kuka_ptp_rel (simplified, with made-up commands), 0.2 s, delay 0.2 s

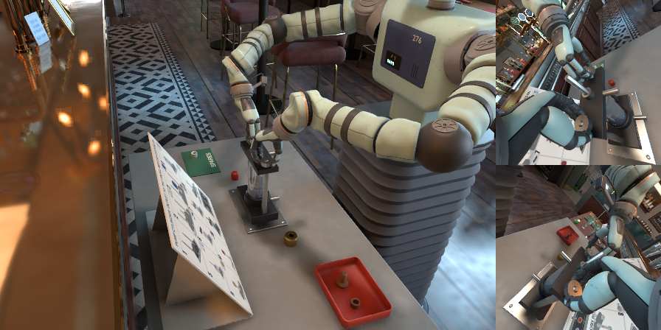R joints 67 44 -66 88 118 -67 -22, 480 -64 209, 0 -1 -100, 4 100 -1, 22, tips 12 21 104, 20 56 106, 5 56 105. L joints 66 48 -69 104 79 -60 39, 480 61 209, 0 1 -100, -65 76 1, 22, tips 12 -22 104, 20 -57 105, 6 -57 106. Torso joints 351. Base. Camera 783 818 750, -26 -78 -56, -95 31 1

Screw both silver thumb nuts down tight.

R: PTP_REL {A1 0.82, A2 -0.11, A3 -2.21, A4 7.09, A5 -20.36, A6 -7.31, A7 41.03}
R: GRIP(7.1)
L: PTP_REL {A1 0.47, A2 -5.24, A3 3.16, A4 -11.36, A5 19.51, A6 -14.76, A7 -27.17}
L: GRIP(7.3)
